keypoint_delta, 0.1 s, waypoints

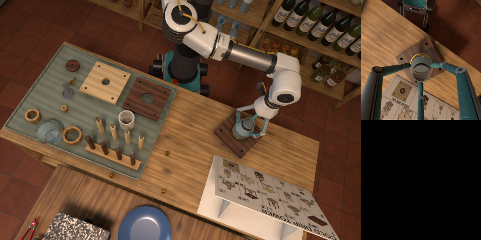R 406 911 388, 0 100 1, 96 1 -28, 64, tips 0 -39 200, 33 19 200, -33 19 200. Base. Camera 1037, 13 91 39, 99 -15 0

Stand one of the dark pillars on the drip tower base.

R500489500496502500505500498t500500500i500500500m500500500 B500500500
